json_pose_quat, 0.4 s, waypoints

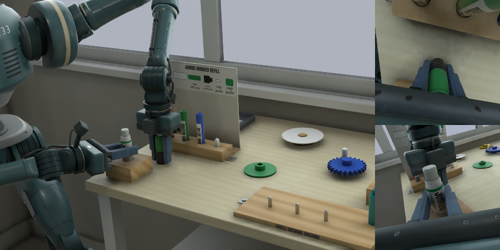R 346 252 827, 5 99 -9, 100 -5 1, 26. L 345 341 777, 0 -1 -100, 94 34 -1, 29. Base. Camera 1626 -399 1433, -78 51 -36, 56 82 -7
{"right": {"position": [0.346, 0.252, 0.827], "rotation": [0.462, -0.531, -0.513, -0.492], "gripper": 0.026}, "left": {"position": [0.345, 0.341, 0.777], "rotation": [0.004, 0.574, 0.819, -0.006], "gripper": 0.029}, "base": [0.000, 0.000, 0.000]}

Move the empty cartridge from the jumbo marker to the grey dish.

{"right": {"gripper": 0.000}, "left": {"position": [0.345, 0.341, 0.779], "gripper": 0.043}}
